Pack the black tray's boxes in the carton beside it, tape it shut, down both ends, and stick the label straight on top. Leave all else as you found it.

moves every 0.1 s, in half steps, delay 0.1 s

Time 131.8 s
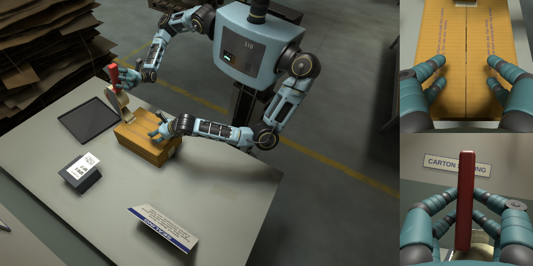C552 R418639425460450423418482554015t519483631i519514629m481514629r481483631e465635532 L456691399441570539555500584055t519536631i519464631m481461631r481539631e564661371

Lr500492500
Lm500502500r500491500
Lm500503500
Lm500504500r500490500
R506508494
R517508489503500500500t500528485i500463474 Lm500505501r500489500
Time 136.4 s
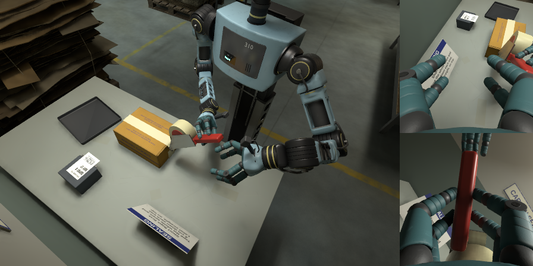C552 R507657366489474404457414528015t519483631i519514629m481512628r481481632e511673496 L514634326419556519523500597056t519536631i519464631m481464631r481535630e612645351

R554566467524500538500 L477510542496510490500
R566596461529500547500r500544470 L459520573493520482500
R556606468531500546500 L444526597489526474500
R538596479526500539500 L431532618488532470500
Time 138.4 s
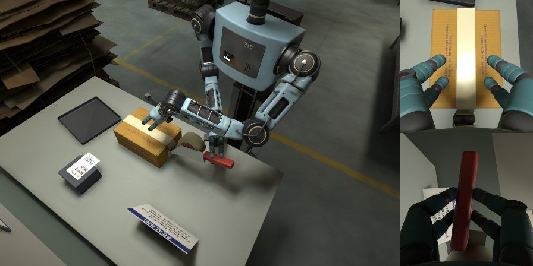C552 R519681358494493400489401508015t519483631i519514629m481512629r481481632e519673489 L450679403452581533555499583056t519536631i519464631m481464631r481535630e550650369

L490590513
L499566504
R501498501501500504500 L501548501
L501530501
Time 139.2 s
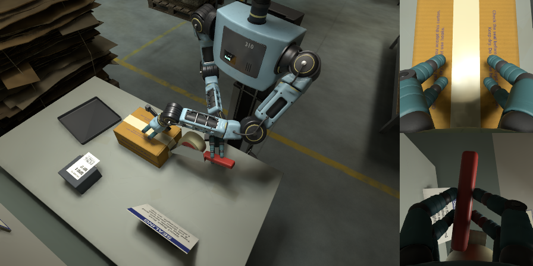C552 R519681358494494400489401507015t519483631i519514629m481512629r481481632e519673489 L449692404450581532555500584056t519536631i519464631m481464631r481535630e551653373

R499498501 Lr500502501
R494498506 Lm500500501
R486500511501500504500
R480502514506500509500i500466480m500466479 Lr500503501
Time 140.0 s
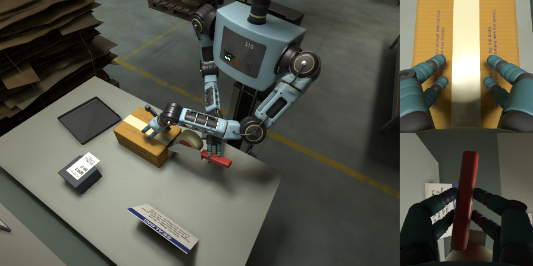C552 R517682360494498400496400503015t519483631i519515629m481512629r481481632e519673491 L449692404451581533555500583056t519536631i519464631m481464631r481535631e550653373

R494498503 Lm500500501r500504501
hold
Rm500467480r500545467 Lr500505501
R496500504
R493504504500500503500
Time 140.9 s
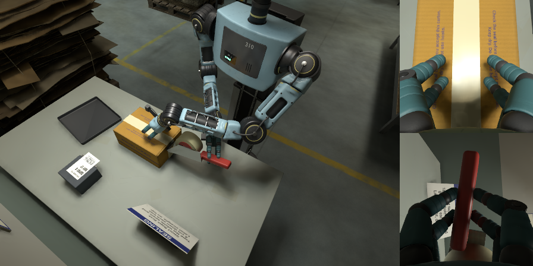C552 R516686360495497400495400503015t519484631i519515629m481512629r481480632e515673491 L449692404450580533555500583056t519536631i519464631m481464631r481535631e550653373

R496556504501502504500 Lr500506500
R499552501501502501500
R503540500499502499500t499531481i500466481m500468480r500545466
R509518494494500491500 Lr500506501
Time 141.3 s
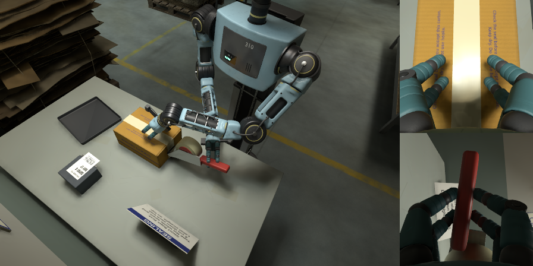C552 R516694360494496400494400504015t519484631i519515629m481512629r481481632e512674488 L448692404450581532555500584056t519536631i519464631m481465631r481536631e550653373

R516498490492500489500 Lm500498500
R514490492493500490500
Ri500465480m500466479
hold
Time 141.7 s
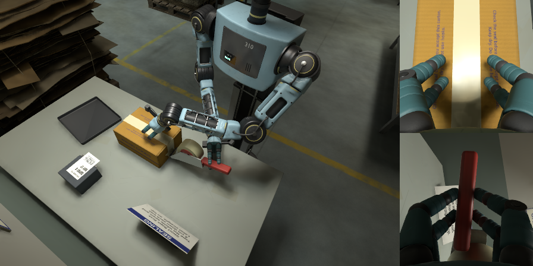C552 R519694359494492400487401509015t519485630i519516630m481513630r481482631e511674486 L448692404451581533555500583056t519536631i519464631m481464631r481535631e550653373

Lm500498501
Lr500507501
R500498500t500529482i500464479m500465478
L501506501
L501488501
L506456500
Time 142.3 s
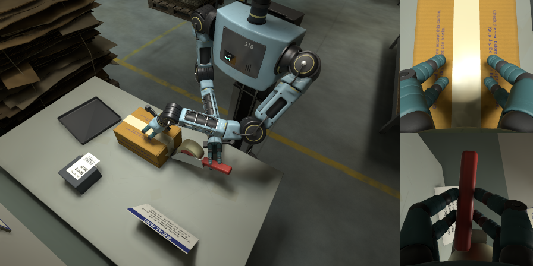C552 R519694359494492401487401509015t519485630i519516630m481513630r481482631e511674485 L448692404451581532555500583056t519536631i519464631m481465631r481536631e550653373

L510418496e497480475
L523386489m500500499r500497499
L537372481r500495499
L553372465
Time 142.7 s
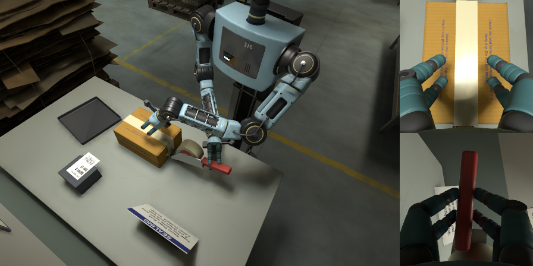C552 R518694359494492401487401509015t519485630i519516630m481513630r481482631e511674486 L450679403451581532555500584056t519536631i519464631m481463631r481540632e551650368

R501498501 L567382449m500501500
L581400432
L592420419r500499500
L600438411
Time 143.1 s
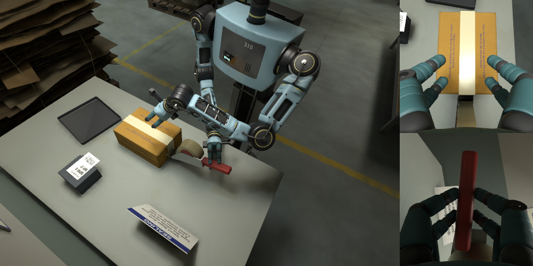C552 R518694359494492401487401509015t519485630i519516630m481513630r481482631e511674486 L461660394450580532554500584056t519536631i519464631m481464631r481537631e558647359

L603450405
L604456401
L605460398500500500500
Re484500496 L587466418
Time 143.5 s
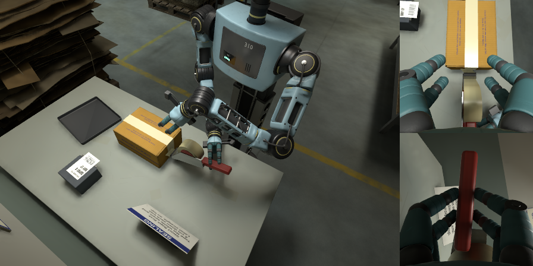C552 R519694359494492400487401509015t519485630i519516630m481513630r481482631e511674486 L478652378450580532554500584056t519536631i519464631m481464631r481537631e572646350

Re466500491 L556480448
Re449500488 L526490478
Re442498484
Re435496479
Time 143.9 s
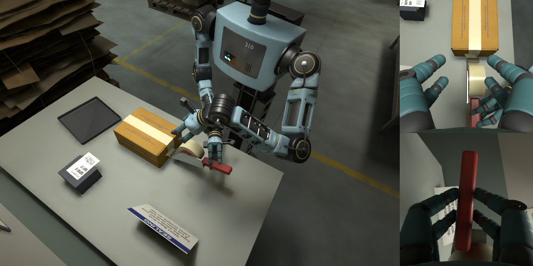C552 R519694359494492401487401509015t519485630i519516630m481513630r481482631e505674484 L487648369450580532554500584056t519536631i519464631m481464631r481536631e579645348

Re432492474
R501492501501500501500e439492475 L516494487500498503500
R503474500499500496500 L543482452503494506500e553490485
R504446499494500489500 L569470419506488511500e586488483
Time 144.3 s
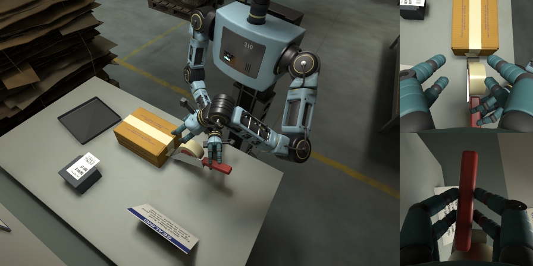C552 R519693359494492401486401509015t519485630i519516630m481513630r481482631e495673481 L488648368449580532554500584056t519536631i519464631m481464631r481536631e581645347

R507414499488498481500 L583462396507480516500
R506390500485498479500 L586460388508476523500
R499372504483500477500 L582462384511472526500
R491364508483500477500e515502519 L576462384511470528500
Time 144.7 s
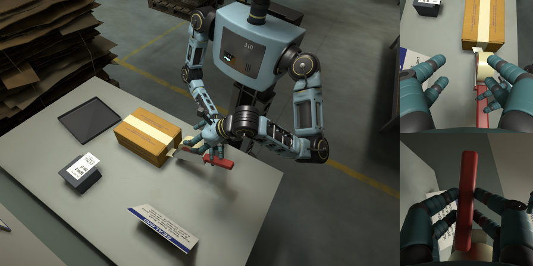C552 R519679358493486401475404515015t519485630i519516630m481513630r481482631e496673483 L500642350438573530544501590056t519536631i519464631m481464631r481536631e600643346

R487360510485500479500e518502516 L572464388511468528500
R486360511483500480500e524504510 L562468400511470526500
R486364511485500481500e532504505 L550474420510476521500
R489378511486502483500 L535482444505482514500
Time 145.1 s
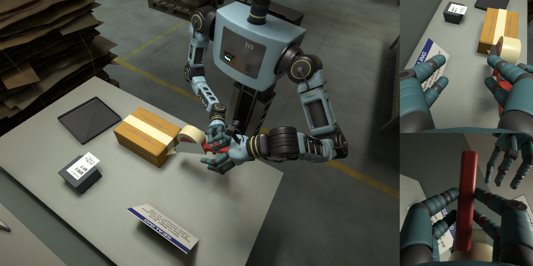C552 R518657359491478403462410524015t519485630i519516630m481514630r481482631e499674486 L511636332423560523529501596056t519536631i519464631m481464631r481536631e612643350

R490400510489502486500 L520490469503490509500
R494428508492500491500
Rt499528483i501463478m501464477r501543466
R499482504 L500498503
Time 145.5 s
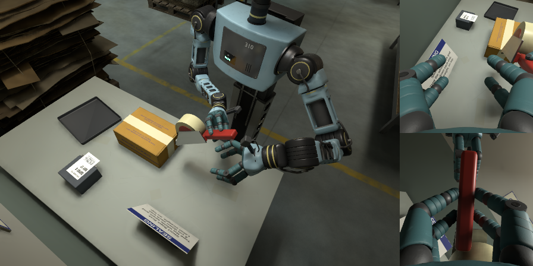C552 R516641360488473404455416529015t519485630i519516630m481514630r481483630e503674485 L515634326419556519523500597056t519536631i519464631m481464631r481536631e614643351

hold
hold
hold
hold
B500500508
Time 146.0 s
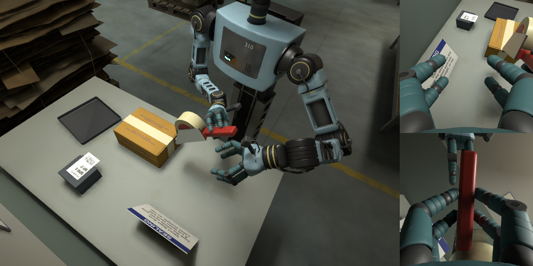C552 R516640360488473405454416530015t518485630i519516630m481514630r481483630e503674485 L515634326419556519523500597056t519536631i519464631m481464631r481536631e614643351

B501500524
B501500542
B502500556
B502500563
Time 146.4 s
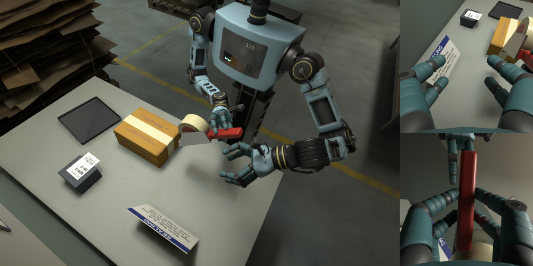C552 R524640357496473404452416526015t518485630i519516630m481514630r481483630e500674478 L526634322418556512515500599056t519536631i519464631m481464631r481536631e625643357

B502500565
B501500561
B501500552
R499498504501500501500 B501500537
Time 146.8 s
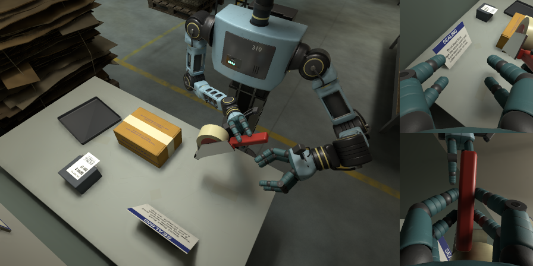C552 R543640351514473405448416516015t518485630i519516630m481514630r481483630e497674466 L551634318417556497496500600056t519536631i519464631m481464631r481536631e642643370

B501500519
hold
R497500503
hold
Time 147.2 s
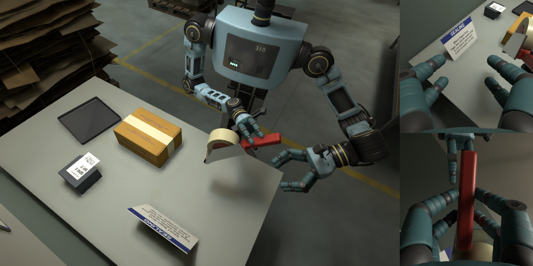C552 R548640350519473406447416513015t518485630i519516630m481514630r481483630e496674464 L558634317417556493491500600056t519536631i519464631m481464631r481536631e644643372

hold
hold
hold
hold
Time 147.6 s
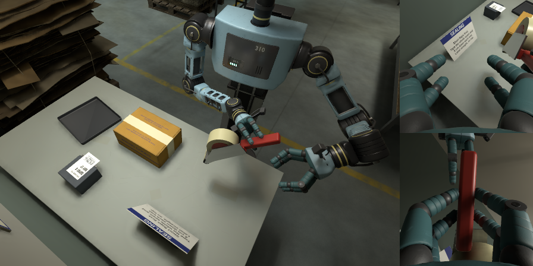C552 R548640350519473406447416513015t518485630i519516630m481514630r481483630e496674464 L558634317417556493491500600056t519536631i519464631m481464631r481536631e644643372

R489502500501496499500
R479510495503490494500
R461530488504482487500e467498507
R444554482506474480500e443494502
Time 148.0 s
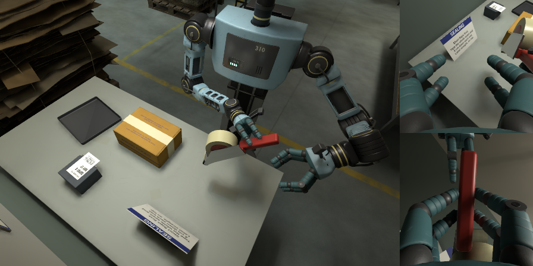C552 R545641349522473406443418510015t518485630i519516630m481514630r481483630e494674464 L558634317417556493491500600056t519536631i519464631m481464631r481536631e644643372

R427578476516462476500e388478483
R414590472527454476500e325444450
R403590469541452479500e308416438
R397582469553458482500e323392436
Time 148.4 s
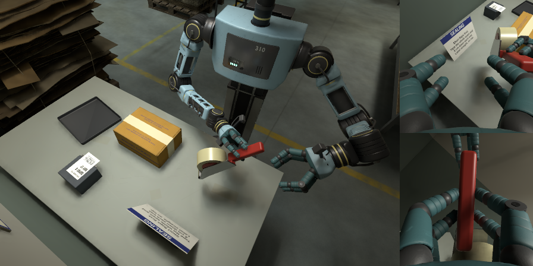C552 R534655345541480411433427486015t518485630i519516630m481514631r481483630e470667459 L558634317417556493491500600056t519536631i519464631m481464631r481536631e644643372

R399570470562468487500e369400455
R407558473569476491500t500528484i501462477m501463475r501542467e406416466
R417550475571488492500e461464491
R421552476574498495500e494496500
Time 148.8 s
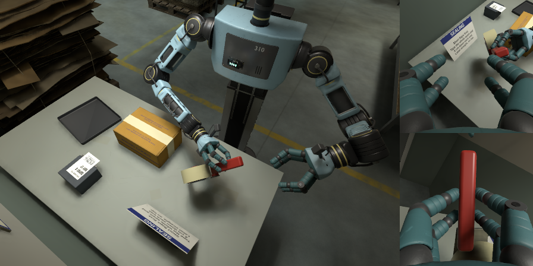C552 R519666340555507417433445450015t519486629i519517630m481515631r481483630e452652452 L557634317417556493491500600056t519536631i519464631m481464631r481536631e645643372

R428554481572512494500
R439554487571520492500
R453558490568528492500
R468562493567536494500t499527485i501462476m501461474r501542467
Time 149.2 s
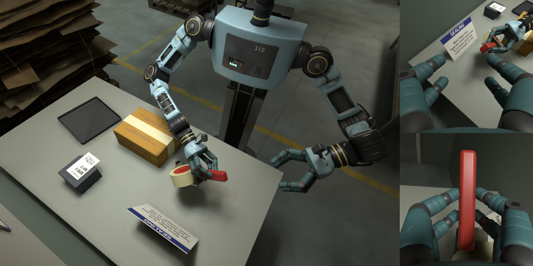C552 R508676337550538422426472439015t519486629i519517631m481515631r481484630e455655452 L557634317417556493491500600056t519536631i519464631m481464631r481536631e645643372

R482564496562542495500
R492566497558548496500
R500566500552554496500i501461476m501459472r501541468
R504566501547558496500
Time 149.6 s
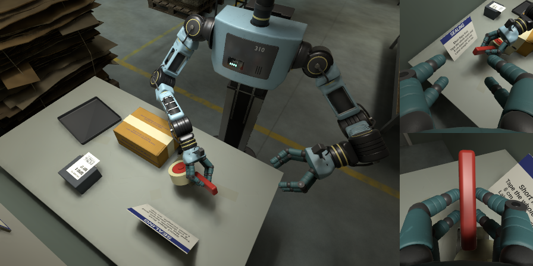C552 R505688336533562429412494454015t518486629i519517631m481516632r481485629e463660448 L557634317417556493491500600056t519536631i519464631m481464631r481536631e645643372

R507566502544560496500e567526465
R508564500540562498500t500526486i501460474r501540469e571520461
R508564500538564502500e574516458
R510564502534566506500e580512456
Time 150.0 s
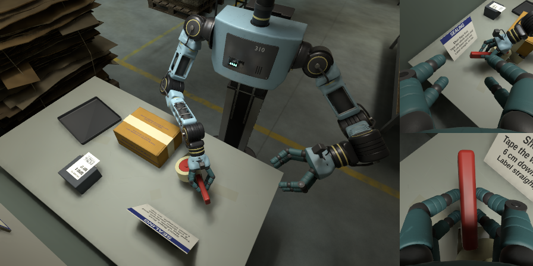C552 R505700336511577437401503486015t518487629i519518631m481517632r481486629e474664443 L558634317417556493491500600056t519536631i519464631m481464631r481536631e645643372

R510562502530562507500t500525487i501460475m501458470
R510558502525554506500
R508552503518536504500
R506548503i501460474r500539470
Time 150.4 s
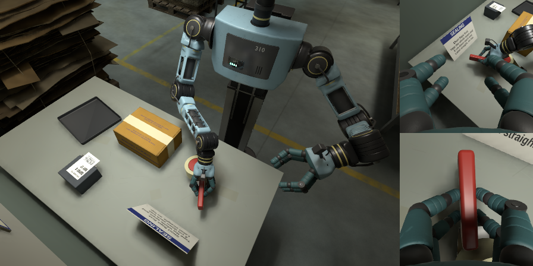C552 R505711336491585449402500519015t518487629i519518631m481517632r481486629e485665437 L558634317417556493491500600056t519536631i519464631m481464631r481536631e645643372

R504542504
R501538504i501459473m500457469
R501524504
Rm500458470
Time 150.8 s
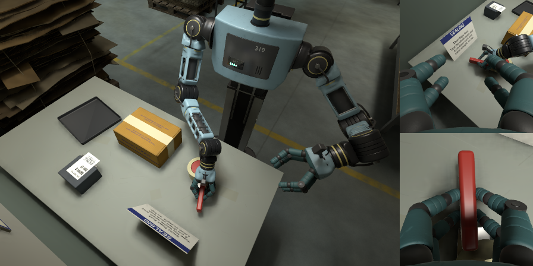C552 R506717336488586451402499521015t518486629i519517631m481517632r481486629e488665436 L558634317417556493491500600056t519536631i519464631m481464631r481536631e645643372

R500502503500500500500
R500500503
hold
hold
R499498501500500503500
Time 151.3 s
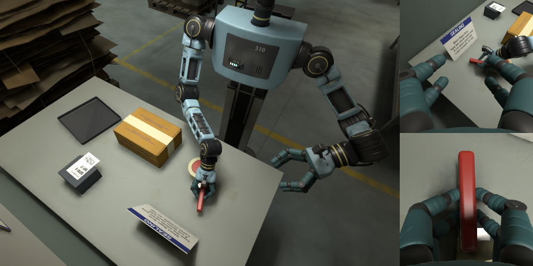C552 R506718336488587452402499522015t518486629i519517631m481516632r481486629e488665435 L558634317417556493491500600056t519536631i519464631m481464631r481536631e644643372

hold
hold
hold
R499498504
R500496503500500503500t500525487r500539471
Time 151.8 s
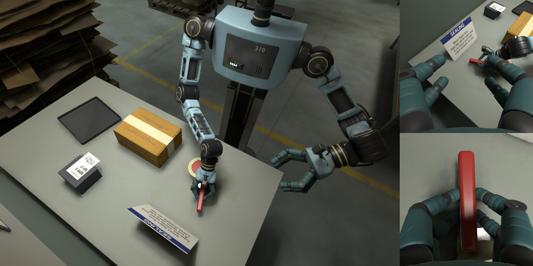C552 R506718336487587452402497522015t518486629i519517631m481516632r481486629e489665435 L558634317417556493491500600056t519536631i519464631m481464631r481536631e644643372

hold
hold
hold
hold
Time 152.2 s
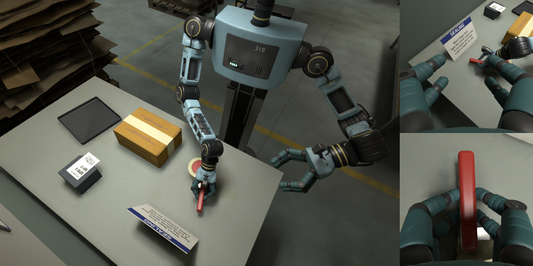C552 R506718336486587452403496522015t518486629i519517631m481516632r481486629e489665435 L558634317417556493491500600056t519536631i519464631m481464631r481536631e644643372

R500500503500500497500t500516494i500473487m500471485r500526486
Rt500503499i500495498m500495498r500505498
Rt500498500i500502500m500502500r500498500
R499498504499500499500t500497500i500504500m500503500r500497500
Rt500493500i500506500m500508499r500493500
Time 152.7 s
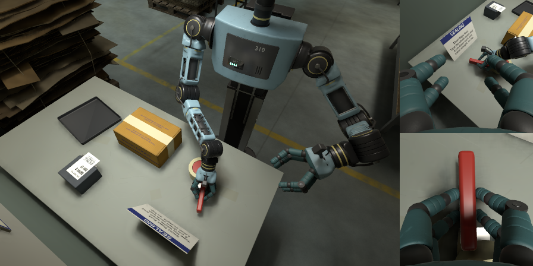C552 R506718336487587452402497522021t518483630i519520631m481520632r481483630e489665435 L558634317417556493491500600056t519536631i519464631m481464631r481536631e644643372

Rt500492501i500506500m500508499r500492501
Ri500504500m500505499r500494501
hold
Rm500499500
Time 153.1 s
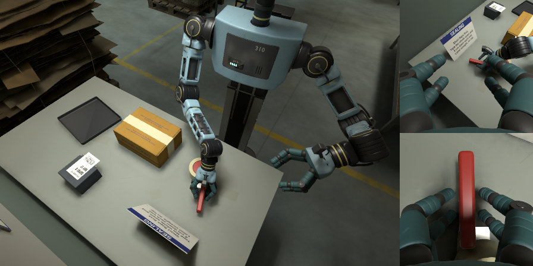C552 R506718336487587452402497522034t518475631i519525631m481525631r481476631e489665435 L558634317417556493491500600056t519536631i519464631m481464631r481536631e644643372

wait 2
R498480507499498496500t500499500i500501500m500501500r500498500
R500460514497498494500
R494426525
R485400534
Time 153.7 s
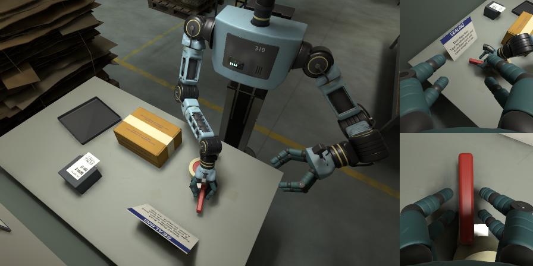C552 R506712337489586451402500521035t518474631i519526631m481526631r481474631e487666437 L558634317417556493491500600056t519536631i519464631m481464631r481536631e644643372

R461384546e456500523
R439380554e445496526
R413386560e433492532
R399394562e432488536
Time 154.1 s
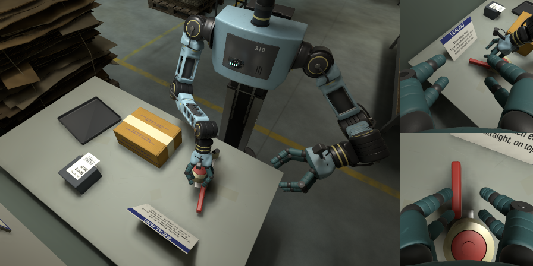C552 R498693345490586450402500521036t518474631i519526631m481526631r481474631e479666443 L558634317417556493491500600056t519536631i519464631m481464631r481536631e644643372

R385406565e430484540
R379414565e430482546
R372426566e430478551
R368434568e433474554
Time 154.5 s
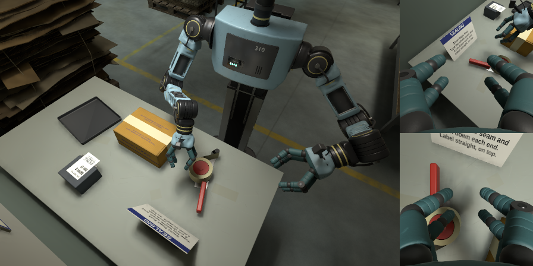C552 R478679356490586450402501521036t518474631i519526631m481526631r481474631e467664451 L558634317417556493491500600056t519536631i519464631m481464631r481536631e644643372

R362442568e434472559
R359450568501500501500e438468563
R356460568503490506500
R355466566501476513500
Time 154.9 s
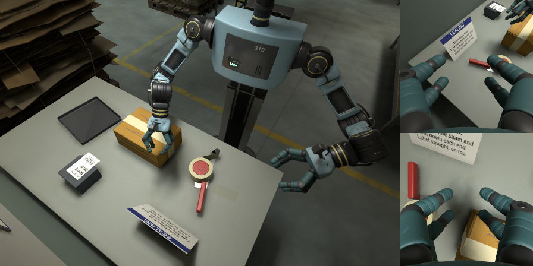C552 R456671366490586451402500520036t518474631i519526631m481526631r481474631e457659461 L558634317417556493491500600056t519536631i519464631m481464631r481536631e644643372

R354476565501458521500
R352484563500444531500
R351496559498436541500
R351506556498434549500
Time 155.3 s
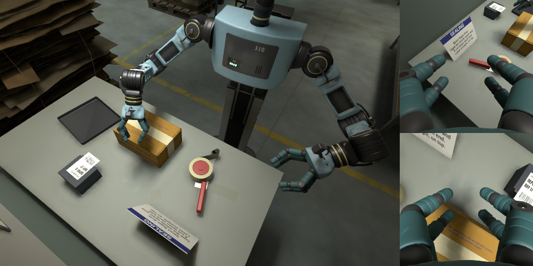C552 R431668377492585448401485492036t518474631i519526631m481526631r481474631e448650475 L557634317417556493491500600056t519536631i519464631m481464631r481536631e644643372

R352522552498436561500
R355538543499442568500
R361558532500450575500
R371576520503458581500
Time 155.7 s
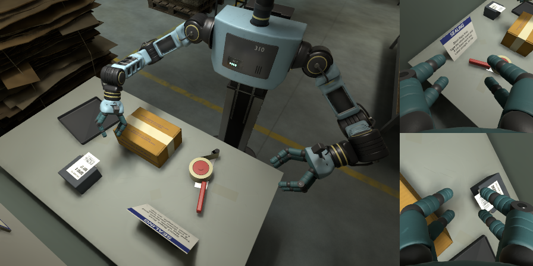C552 R407673384481580443421453461036t518474631i519526631m481526631r481474631e446644485 L557634317417556493491500600056t519536631i519464631m481464631r481536631e644643372

R392594501505466579500
R417600486506474572500
R445592478505482554500
R468574476505490537500
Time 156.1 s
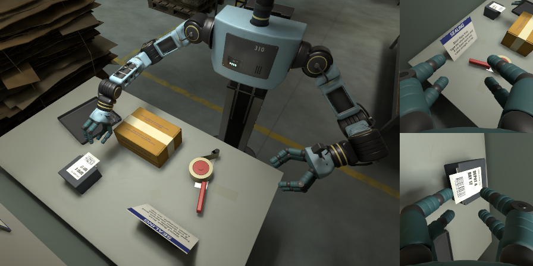C552 R390688383461570440453429448036t518474631i519526631m481526631r481474631e447647484 L557634317417556493491500600056t519536631i519464631m481464631r481536631e644643372

R488546481503494520500
hold
hold
hold
